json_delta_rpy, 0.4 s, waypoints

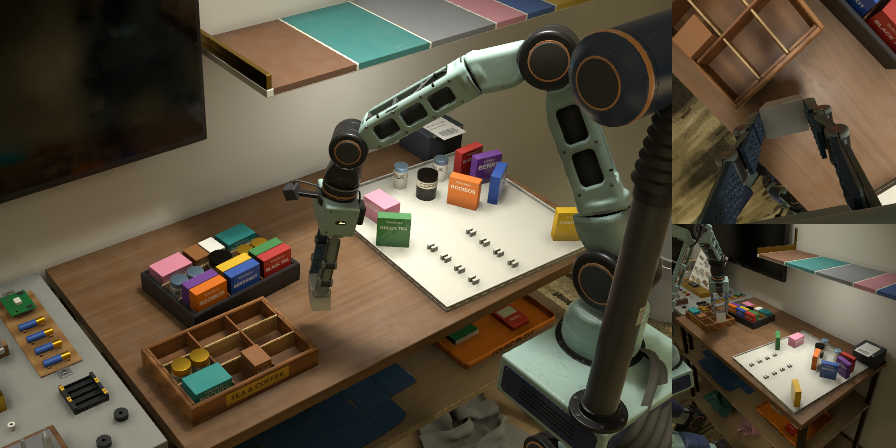R 439 291 142, 8 15 -99, 90 -44 1, 47. Base. Camera -628 1072 1163, 66 -50 -56, -59 -81 3

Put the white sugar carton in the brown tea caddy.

{"arm": {"position": {"x": -25.0, "y": 147.1, "z": 5.4}, "rotation": {"roll": 0.3, "pitch": -0.2, "yaw": 20.6}, "grip": 0.31}}
